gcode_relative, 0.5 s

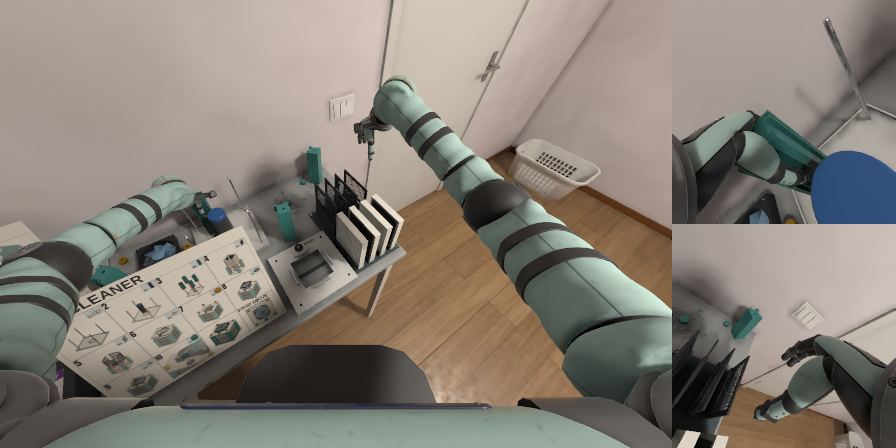R 663 -86 306, 0 0 -100, 97 24 0, 68, tips 13 -1 105, 18 80 105, 3 79 106. L 596 455 111, 4 -1 -100, -84 -54 -2, 50, tips 13 -11 106, 18 -70 108, 3 -75 106. Base. Head 0 52. Camera 79 2 706, 61 0 -79, 0 -100 0

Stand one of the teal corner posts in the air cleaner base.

T1 G91 G1 X0.0 Y0.0 Z0.0 A0.0 B0.0 C0.0 S68.4
T2 G91 G1 X-6.2 Y-5.4 Z13.1 A0.0 B0.2 C-0.2 S71.1
T2 M100 (thumb) -0.5 14.6 -0.3
T2 M100 (index) 0.0 -8.9 -1.1
T2 M100 (middle) 0.0 -5.1 0.1
